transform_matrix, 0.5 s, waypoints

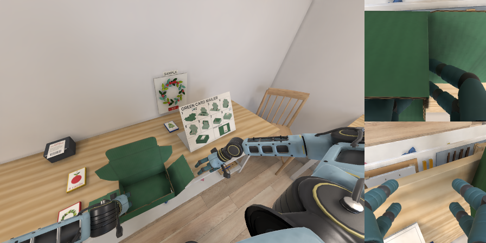R 368 -301 861, 27 41 -87, 6 90 44, 69, tips 18 -43 131, 19 43 131, -19 43 131, -19 -43 131. L 423 110 828, 49 -3 -87, 7 100 0, 0, tips 18 7 130, 19 -5 130, -19 -7 130, -19 5 130. Base. Camera 127 -42 1462, 68 -36 -64, -47 -88 0
right matrix: -0.960 0.062 0.271 0.368 0.173 0.898 0.405 -0.301 -0.218 0.436 -0.873 0.861; gripper: 0.069; thumb: 0.018 -0.043 0.131; index: 0.019 0.043 0.131; middle: -0.019 0.043 0.131; ring: -0.019 -0.043 0.131
left matrix: -0.870 0.068 0.489 0.423 0.059 0.998 -0.034 0.110 -0.490 -0.001 -0.872 0.828; gripper: 0.000; thumb: 0.018 0.007 0.130; index: 0.019 -0.005 0.130; middle: -0.019 -0.007 0.130; ring: -0.019 0.005 0.130
base: 0.000 0.000 0.000

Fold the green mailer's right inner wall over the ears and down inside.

right matrix: -0.961 0.063 0.271 0.369 0.173 0.898 0.405 -0.301 -0.218 0.436 -0.873 0.861
left matrix: -0.844 0.068 0.532 0.421 0.056 0.998 -0.038 0.110 -0.533 -0.002 -0.846 0.822; thumb: 0.019 -0.012 0.118; index: 0.019 0.026 0.108; middle: -0.019 0.021 0.111; ring: -0.019 -0.023 0.111
